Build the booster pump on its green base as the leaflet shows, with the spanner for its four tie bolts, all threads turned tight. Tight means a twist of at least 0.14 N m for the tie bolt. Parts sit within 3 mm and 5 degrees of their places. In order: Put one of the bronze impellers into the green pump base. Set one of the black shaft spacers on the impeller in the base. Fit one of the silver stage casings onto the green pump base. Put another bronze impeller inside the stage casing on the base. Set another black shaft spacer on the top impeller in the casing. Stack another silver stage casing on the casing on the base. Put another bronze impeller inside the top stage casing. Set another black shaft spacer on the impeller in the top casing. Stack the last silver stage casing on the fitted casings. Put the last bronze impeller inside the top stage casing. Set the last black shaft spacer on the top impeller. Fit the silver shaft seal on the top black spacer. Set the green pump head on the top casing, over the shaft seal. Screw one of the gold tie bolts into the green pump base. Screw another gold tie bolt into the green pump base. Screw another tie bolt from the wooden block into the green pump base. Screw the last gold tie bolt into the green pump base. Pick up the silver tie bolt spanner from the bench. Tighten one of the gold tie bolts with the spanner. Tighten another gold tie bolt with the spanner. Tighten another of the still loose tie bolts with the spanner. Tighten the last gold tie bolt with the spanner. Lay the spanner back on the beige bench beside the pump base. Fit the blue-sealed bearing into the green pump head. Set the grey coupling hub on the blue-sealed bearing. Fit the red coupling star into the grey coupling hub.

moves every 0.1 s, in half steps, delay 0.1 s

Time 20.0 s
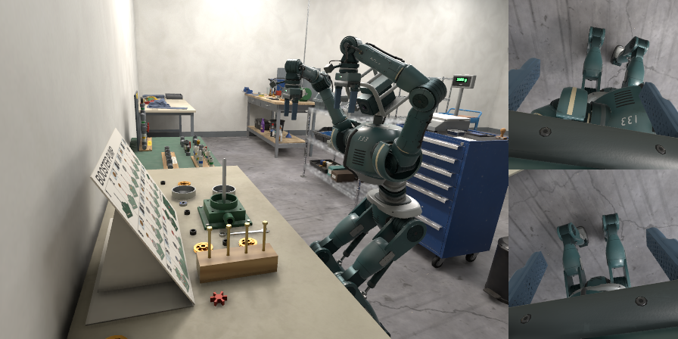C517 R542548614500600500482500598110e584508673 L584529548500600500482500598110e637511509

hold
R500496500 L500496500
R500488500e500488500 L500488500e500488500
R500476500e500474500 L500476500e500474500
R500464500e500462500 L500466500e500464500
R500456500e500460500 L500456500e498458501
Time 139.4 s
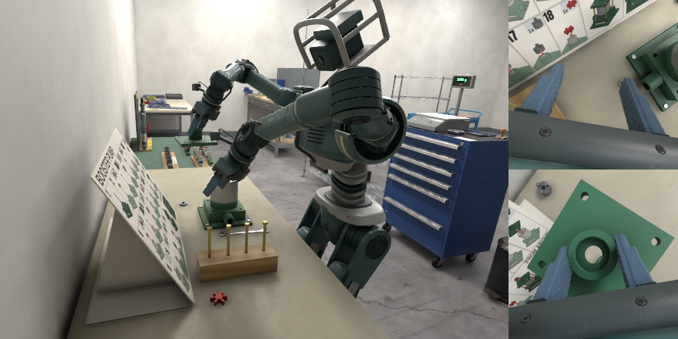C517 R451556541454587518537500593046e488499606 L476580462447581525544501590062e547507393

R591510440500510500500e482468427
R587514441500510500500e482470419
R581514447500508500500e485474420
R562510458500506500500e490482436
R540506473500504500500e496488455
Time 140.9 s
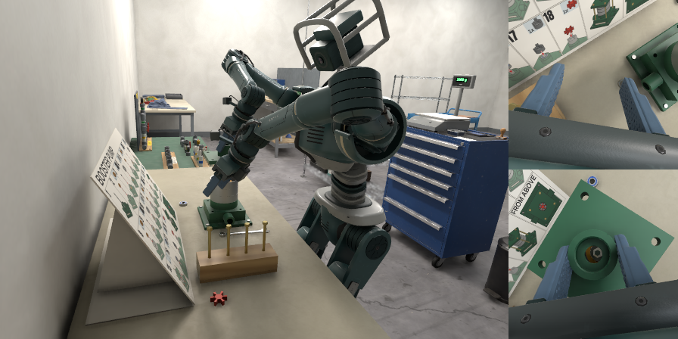C517 R477566524456587523546500589046e482492579 L476580462447581525544501590062e547507393

R500544500
R502556499e482522478
R502552499e485520478
R502538499e488518486
R502526499e492514488
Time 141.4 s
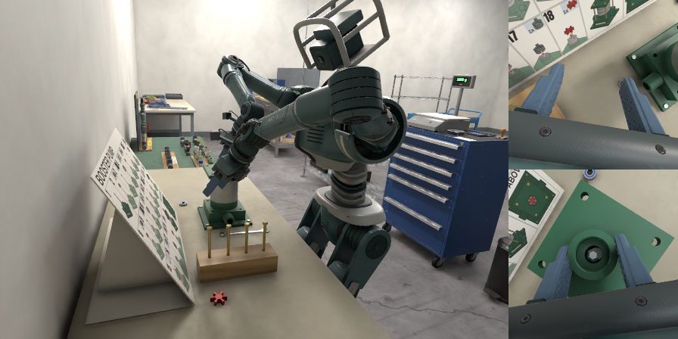C517 R477579525456587523546500589046e478497575 L476580462447581525544501590062e547507393

R502518499e496510491
Re498504496
hold
hold
hold
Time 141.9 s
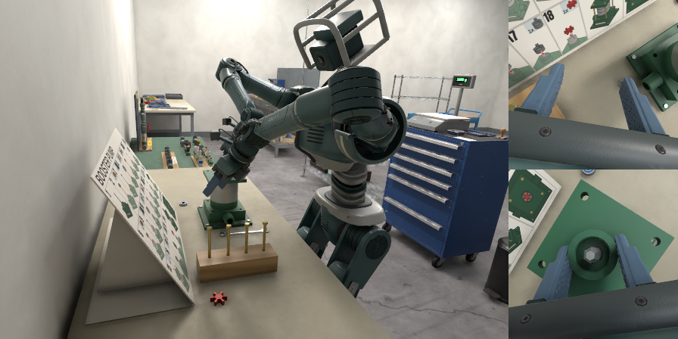C517 R477583524456587523546500589046e477500573 L476579462447581525544501590062e547507393

R500500500500500500533 L500500500500500500468
hold
hold
hold
hold
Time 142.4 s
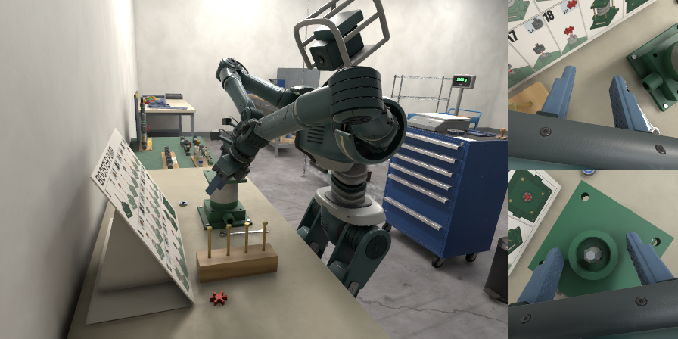C517 R477583524456587523546500589074e477500573 L476579462447581525544501590035e547507393

hold
R503498501 L501500497499500498500
R509484496 L502502481495498489500
R516466492 L505504460489494478500e504494500
R525446492 L507506434484492463500e502500499
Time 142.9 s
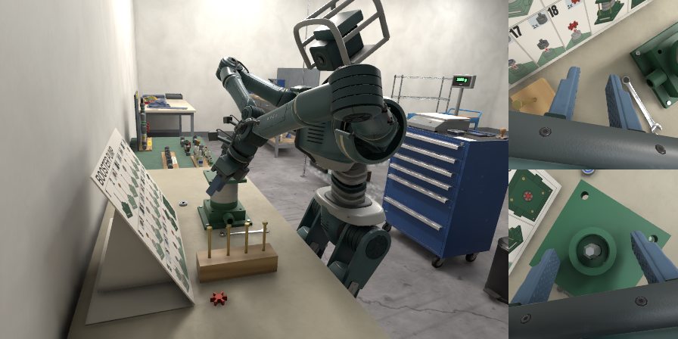C517 R478580524456587522546500589079e477499573 L476580459451584523543501590030e547506393

R525432501 L511508414481490452500
R503442534 L514506411479488448500
R476458574 L514504415477490449500
R461474597e535510630 L511502437481492458500
R458480601e544522634 L507502456488494472500
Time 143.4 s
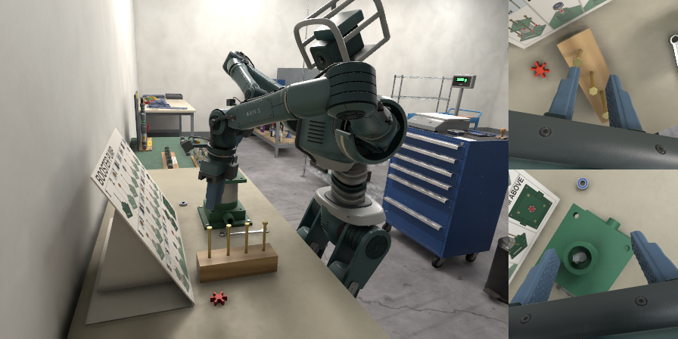C517 R479566533456587522546500589079e482493585 L480581438491599504535500594030e545505395

R460484600e551538631 L504502476494496487500
R461486602e559552625
R464490607e569566617 L500500500497500499500
R468494607
R473500607
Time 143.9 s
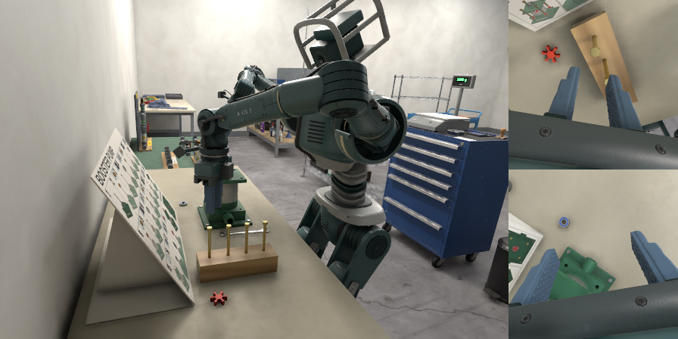C517 R469563561456587522545501589079e497505620 L481581434500600500533500594030e542505397

R477504607
R483510609
R485514610
R487514609
R489514608
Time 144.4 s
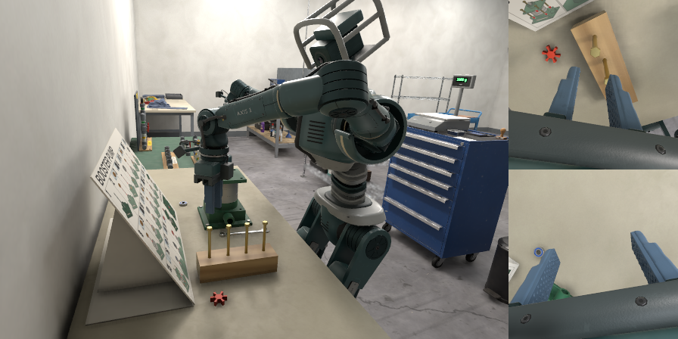C517 R464565589456587521545501589079e521533640 L481581434500600500533501594030e542505397

R490514605
R490512597
R492510573
R494506547
R496502524
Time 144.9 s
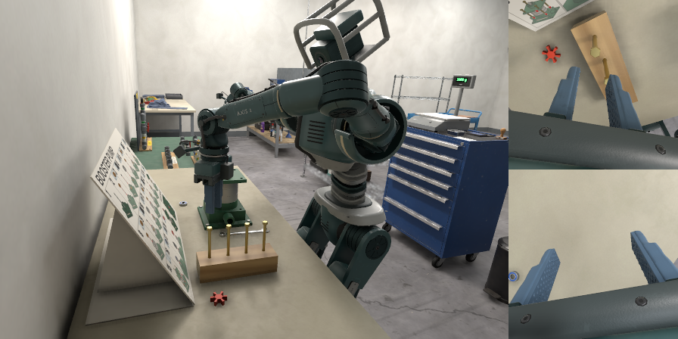C517 R461569613455587522545501589079e540550642 L481581434500600499533501594030e542505397

hold
hold
hold
L496512500500496500500
L492524502500492500500
R500500500 L490538503500486500500
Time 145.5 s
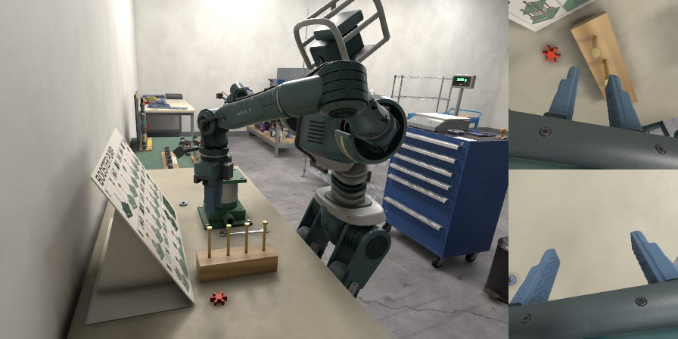C517 R461569615455587522546500589079e541551642 L480582434500600499532501595030e541505397

Re499508498 L489546505500484500500
L491542504500488500500e484530499
L495532503500492500500
L497526499
L498520501
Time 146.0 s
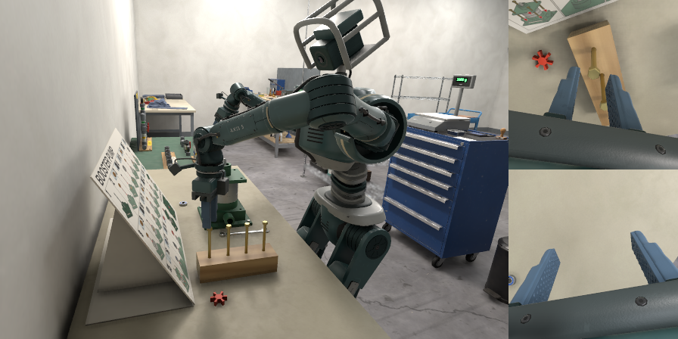C517 R461569615455587522546500589079e541552641 L478592434500600499521501598030e537511398

hold
L500504500
hold
hold
L500500500500500500470
hold
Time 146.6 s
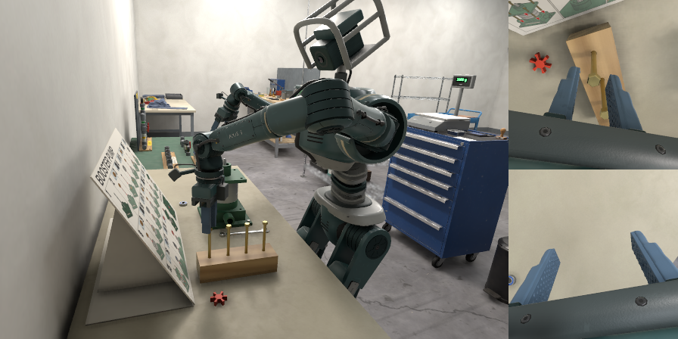C517 R461569615455587522546500589079e541552641 L478595434500600499521501598030e536512398

hold
hold
hold
hold
L500496500
L500482500
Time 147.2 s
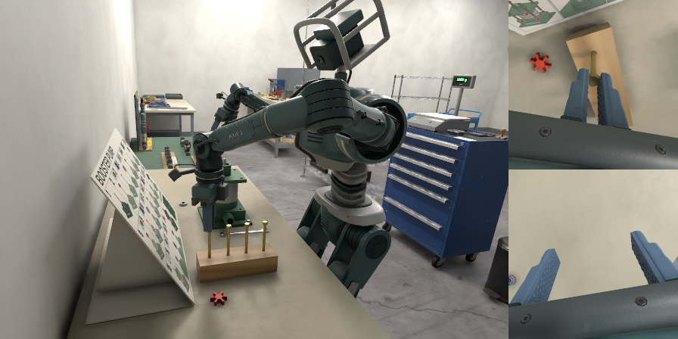C517 R461569615455587522546500589079e541552641 L478595434500600499521501598012e536512398

L500464500
L500444500
L499426498
L497416490e521464501
L493414481e521466501
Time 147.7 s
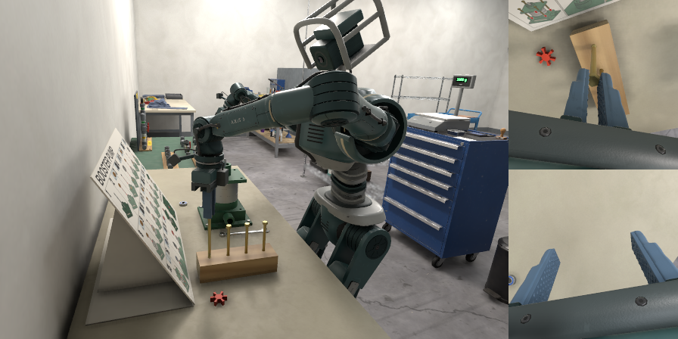C517 R461569615455587522546500589079e541552641 L478584434500600499521501598012e539508397

L492416475e520472499
L490424471e518476500
L493442477501500502500
L495462485
L496482493
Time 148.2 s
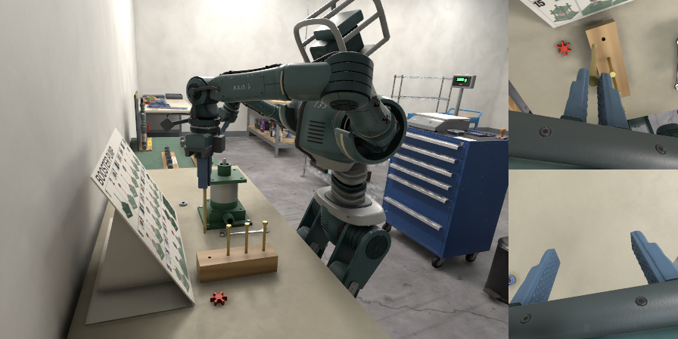C517 R461569615455587522546500589079e541552641 L476563428499600500521500598012e544501397

hold
hold
hold
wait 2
B499498500
B497492500
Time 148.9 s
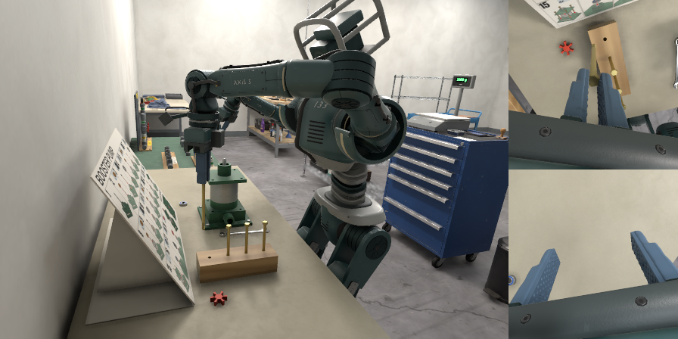C517 R461569615455587522546500589079e541552641 L476561427499600500521500598012e544501397

B494484500
B490477500
B488472500
B487470500
B487469501
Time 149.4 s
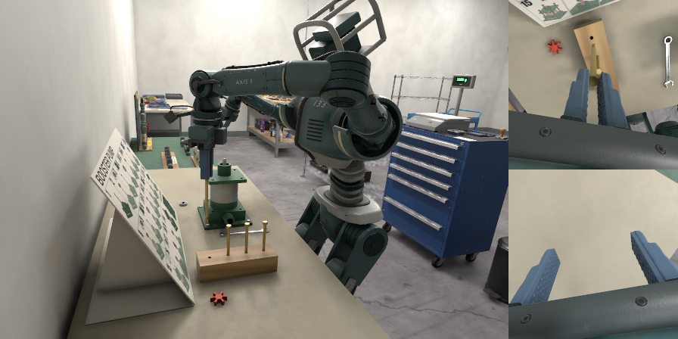C517 R462569625455587523546500589079e542552651 L477561437499600500521500598012e545501407

B488471501
B490475500
B492482500
B495489500
hold
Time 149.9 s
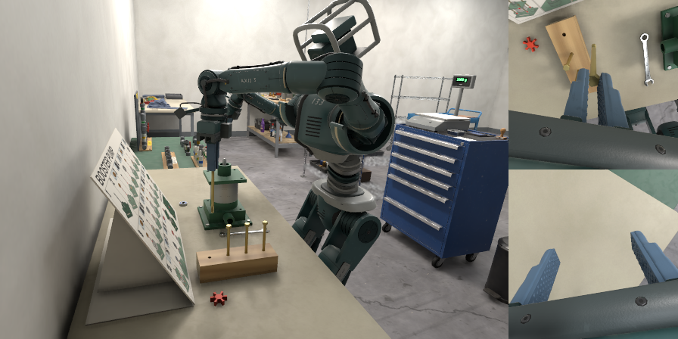C517 R463569640455587522545501589079e543552667 L478561453499600500521500598012e547501423

hold
hold
hold
hold
hold
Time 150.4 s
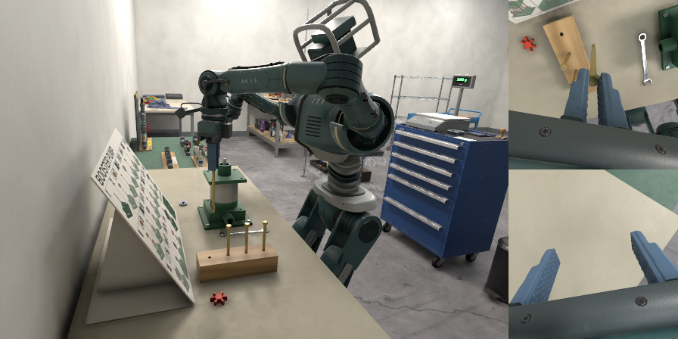C517 R463569641455587522545500589079e543552668 L478561453499600500521500598012e547501424

hold
L497496517500492500500
L493490539500480500500
L486484567500468500500
L482480589500458500500e460470549
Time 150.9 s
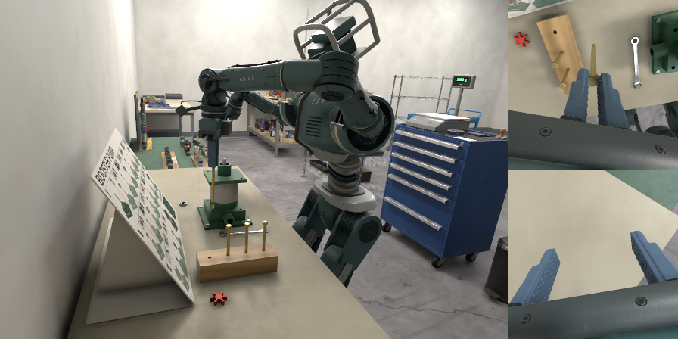C517 R463569641455587522546500589079e543552668 L477560459499600500511500599012e545500425

L479478602500450500500e453466563
L479478606500448500500e454468570
L479480606500448500500e456472573
L480482608502446499500e457476579
L479486611502446499500e458480583
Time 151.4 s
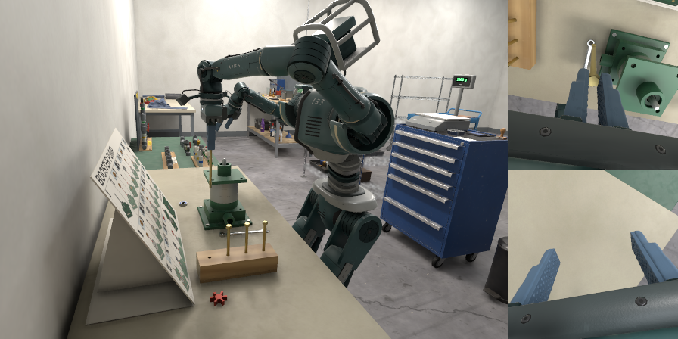C517 R463569641455587523546500589079e543552668 L471554487500600499465501594012e533492442

L478490609501446502500e462486586
L477492607501446502500e466490590
L479496606500446500500e469496596
L480498604500450500500e473502594
L482500594500454500500e478508587
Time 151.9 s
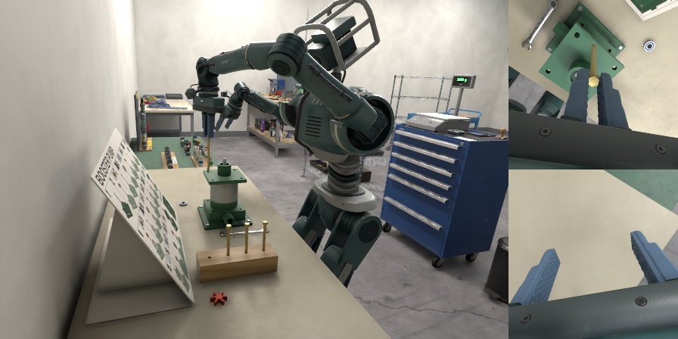C517 R463569641455587523546500589079e543552668 L465552516500600499424501565012e523488467

L486498571503464501500
L491498545503476501500
L495498522e492512515
L498500505500498500500
hold
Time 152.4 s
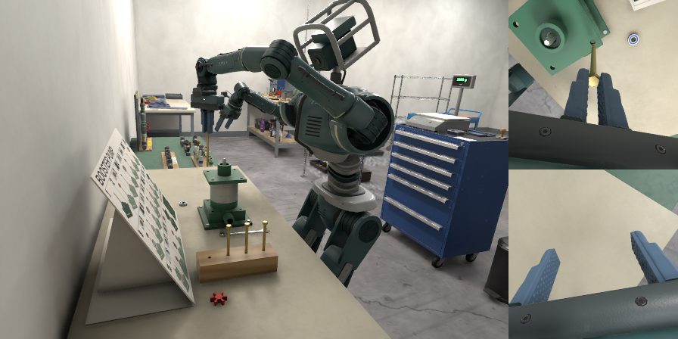C517 R463569641455587522546500589079e543552668 L462551530500600500411500546012e519491482

hold
hold
hold
L502512499
L502524499499500498500
L502526499
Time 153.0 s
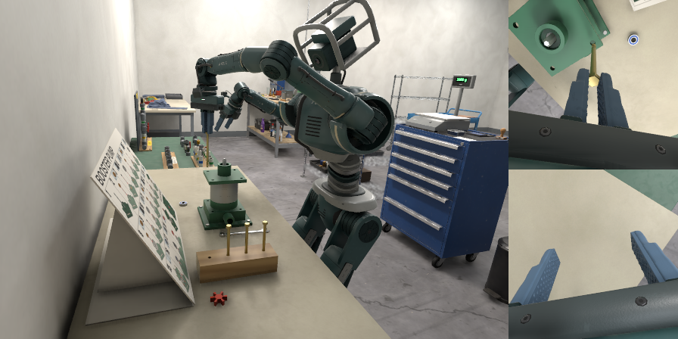C517 R463569641455587522545500589079e543552668 L462552530500600500411500546012e518491481

L500520500
L500512500
hold
hold
hold
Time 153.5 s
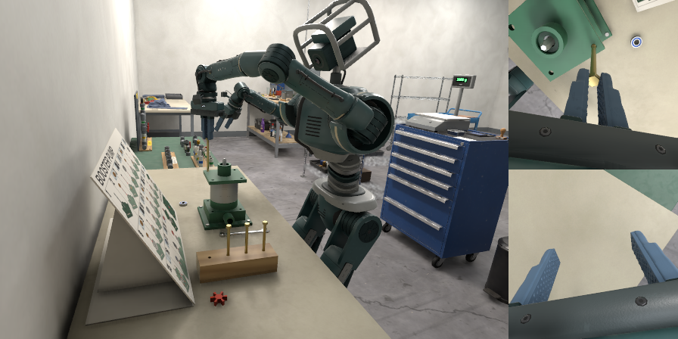C517 R463569641455587522545500589079e543552668 L462557530501600499411501546012e517493481

L500518500
L500540500
L500566500e488522499
L500582500
L500586500e479544493
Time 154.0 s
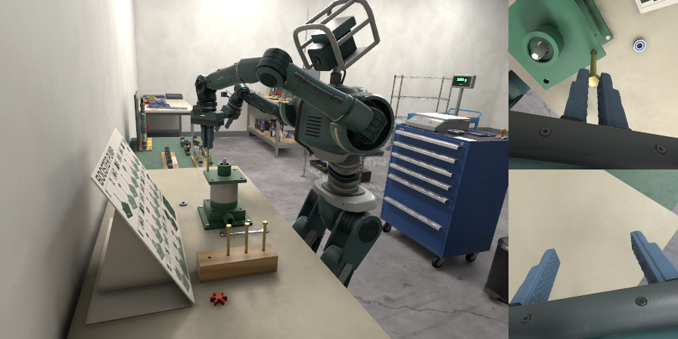C517 R463569641455587522545500589079e543552668 L462567530501600499411501546012e516496480

L500578500e479548490
L500556500
L501536502
L500522500
L500516500
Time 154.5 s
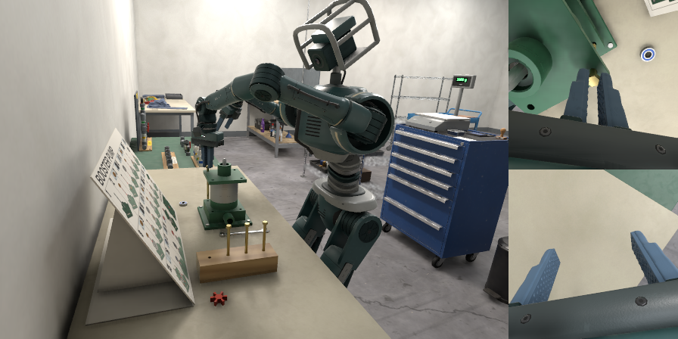C517 R463569641455587522545500589079e543552668 L462584530501600499411501546012e511506479

L500510500
hold
hold
L500502500500530500500
L500502500500564500500
L500502500502586499500e496512493
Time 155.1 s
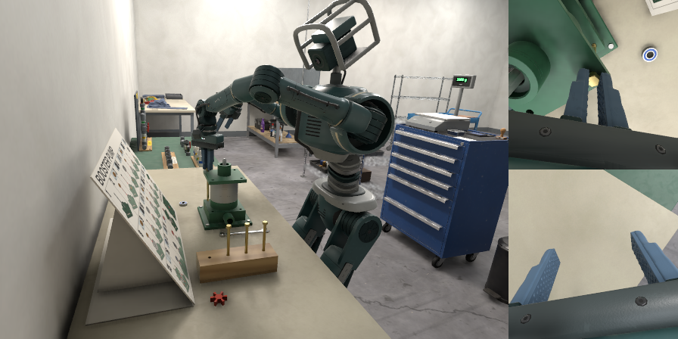C517 R463569641455587522545500589079e543552668 L462585530501600499415501553012e511507479

L500502500502598499500
L500502500503606501500
L500502500503608501500e496518487
L500502500502606499500
L500500500502606499500e496516493
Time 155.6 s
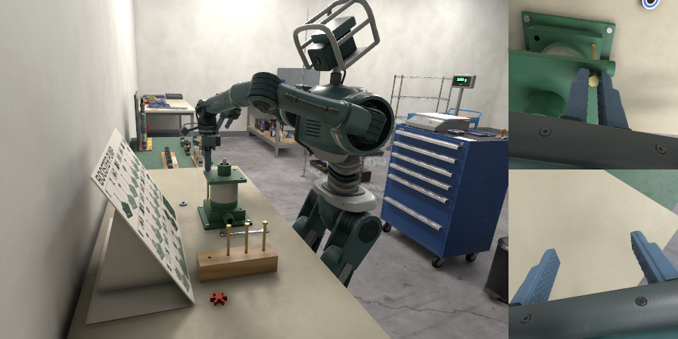C517 R463569641455587522545500589079e543552668 L462585530500600499489501599012e510512476

L500500500502606499500
L500500500502606499500
L500500500502606499500e498514492
L500500500503606501500
L500500500503604501500e497510495
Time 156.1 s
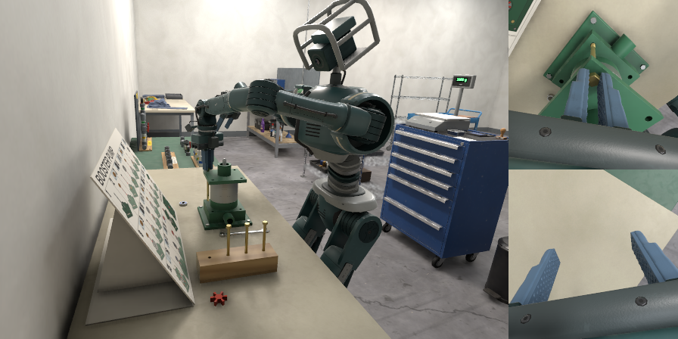C517 R463569641455587522545500589079e543552668 L462585530500600499576500565012e509516474

L500500500502604499500
L500500500502606499500
L500500500502606499500e498512496
L500500500502606499500
L500500500503604501500
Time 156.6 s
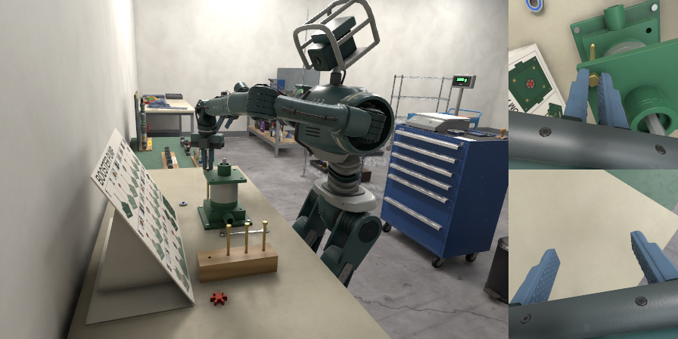C517 R463569641455587522545500589079e543552668 L462585530501600499596499473012e508519473

L500500500503604501500e498510496
L500498500502606499500
L498498501503606501500e499506498
L498498501503604501500
L498498501503604501500
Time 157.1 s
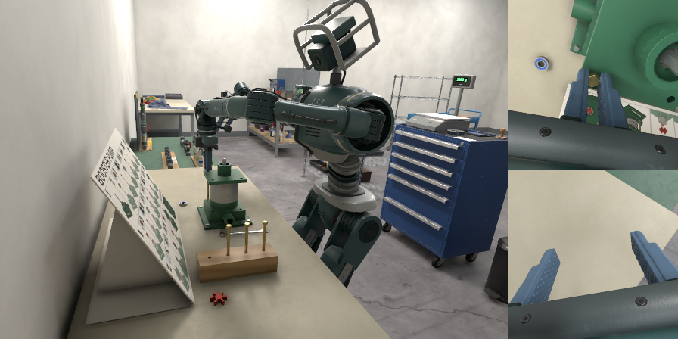C517 R463569641455587522545500589079e543552668 L462585530501600499531499405012e508522472

L498498501503604501500e498504501
L498498501503594501500
L498498501503576501500
L498498501503544501500
L498498501503516501500
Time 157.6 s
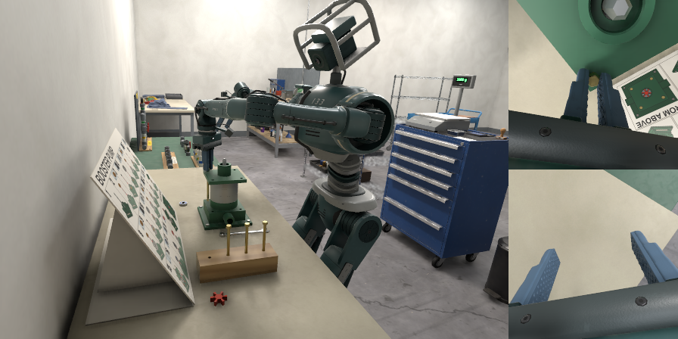C517 R463569641455587522545500589079e543552668 L462585530501600499447500415012e508524472

hold
hold
L498498501500500500510
hold
hold
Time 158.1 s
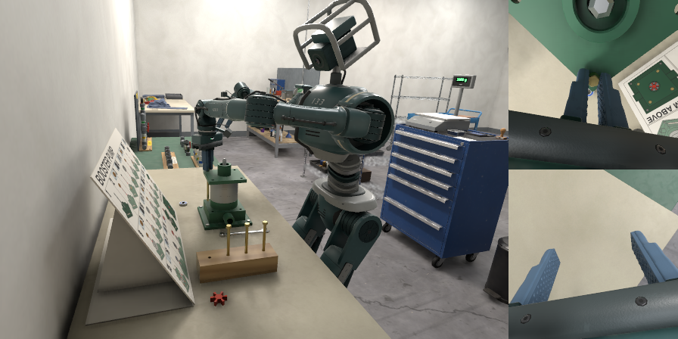C517 R463569641455587522545500589079e543552668 L462585530501600499440500420015e508525472

hold
L503502501500494500500
L503502501500468500500
L500500500500440500500e502490499
L500500500500416500500
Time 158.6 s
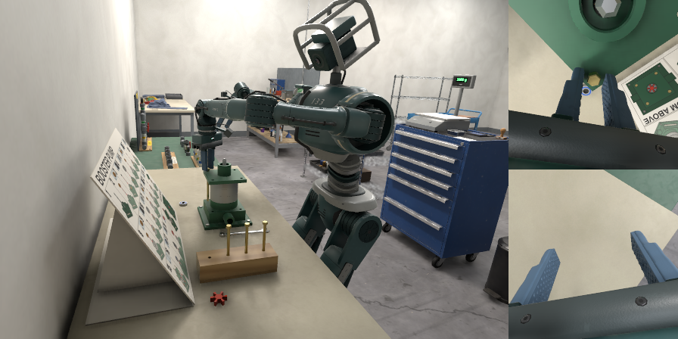C517 R463569641455587522545500589079e543552668 L462585530501600499449500414022e508525472

L500500500498402501500
L500500500497398499500e503490501
L500500500499396498500
L500500500500394500500
L500500500498394501500e503488501
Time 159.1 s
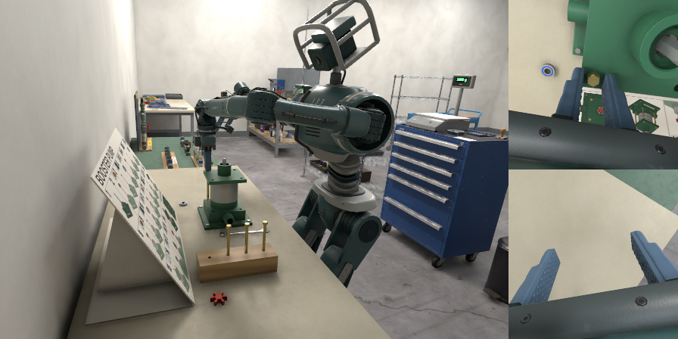C517 R463569641455587522545500589079e543552668 L462585530501600500533499406022e508522472

L500500500497394499500
L500500500499396498500e502488504
L500500500500396500500
L499500498498396501500
L500500500497396499500e503486505
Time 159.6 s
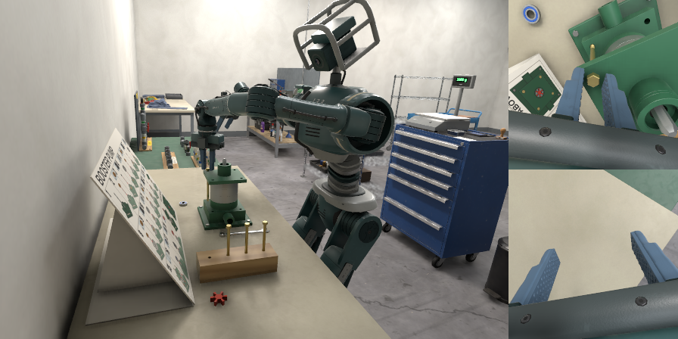C517 R463569641455587522545500589079e543552668 L462585530501600500597499475022e509519473

L500500500499396498500
L500500500500394500500e501484506
L500500500500394500500
L500500500498394501500
L500500500497396499500e504486507
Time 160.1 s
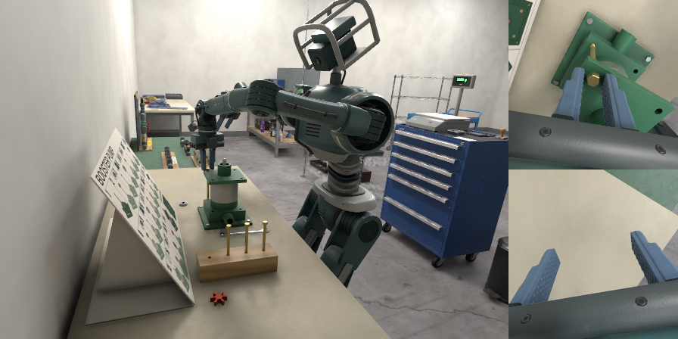C517 R463569641455587522545500589079e543552668 L462585530500600500575500567022e509516474

L500500500499396498500
L500500500500394500500e504482507
L500500500498394501500
L500498500498396501500e504482512
L500500500500396500500
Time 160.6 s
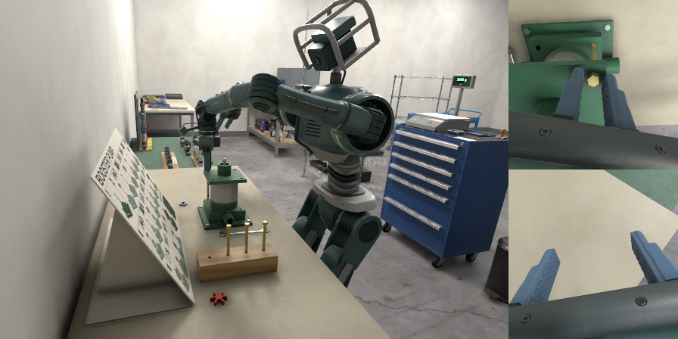C517 R463569641455587522545500589079e543552668 L462585530500600499486501599022e510512476

L500500500500396500500e504482512
L500500500499396498500
L500500500497398499500e505482515
L499502498498408501500
L500500500500424500500e502498499
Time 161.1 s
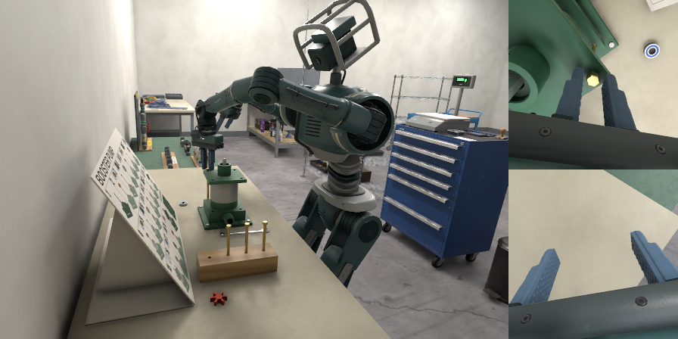C517 R463569641455587522546500589079e543552668 L462585530501600499411501545022e511507479

L503500501500456500500
L500500500
hold
hold
L500500500500500500478
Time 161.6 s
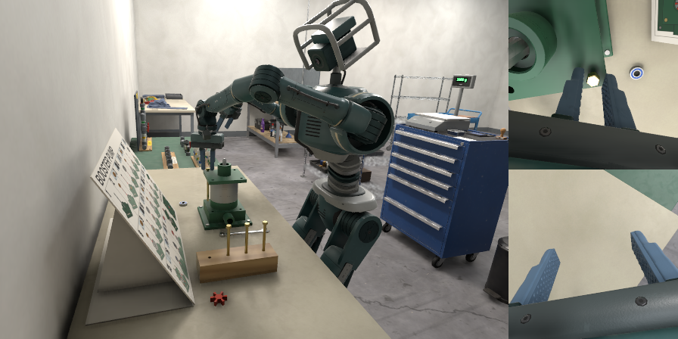C517 R463569641455587522545500589079e543552668 L462585530501600499401501511022e511507480

hold
hold
L500500500
L500500500500506500500
L500500500500530500500
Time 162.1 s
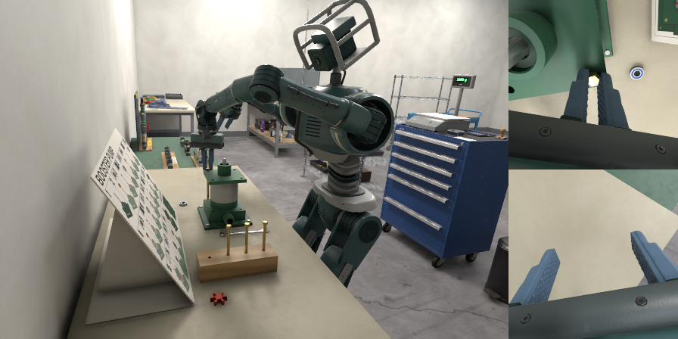C517 R463569641455587522545500589079e543552668 L462585530501600499401501511012e511507480

L500500500502560499500
L500500500502584499500
L500500500502598499500
L500500500502602499500e496516488
L500500500502604499500
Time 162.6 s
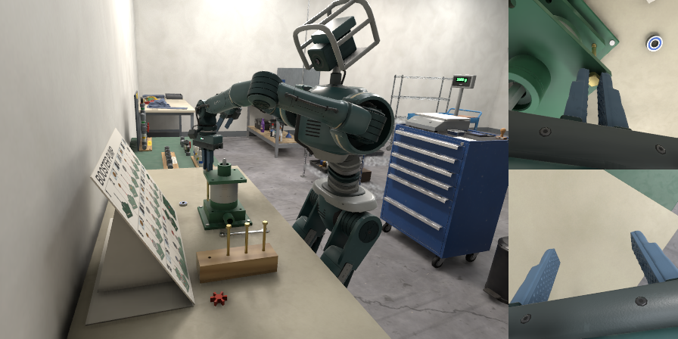C517 R463569641455587522545500589079e543552668 L462585530501600499430501571012e510511477

L500500500502606499500e499512489
L500500500502606499500
L500500500502604499500
L500500500502604499500e498514492
L500500500502604499500
